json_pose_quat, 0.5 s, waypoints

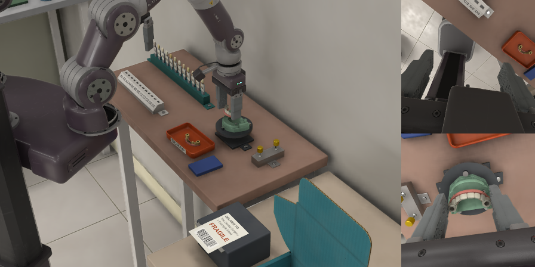R 423 -359 105, 0 0 -100, 46 89 0, 58. L 410 -62 254, 0 0 -100, 0 -100 0, 94. Base. Camera -865 -1059 1061, 69 43 -58, 50 -86 -4
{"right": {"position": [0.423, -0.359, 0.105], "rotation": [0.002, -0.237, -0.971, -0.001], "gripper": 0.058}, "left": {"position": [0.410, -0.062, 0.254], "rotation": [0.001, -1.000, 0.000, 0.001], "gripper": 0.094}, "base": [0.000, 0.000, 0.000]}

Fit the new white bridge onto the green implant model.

{"right": {"position": [0.423, -0.359, 0.091], "rotation": [0.002, -0.237, -0.972, -0.001], "gripper": 0.054}, "left": {"position": [0.410, -0.062, 0.253]}, "base": [0.000, 0.000, -0.001]}
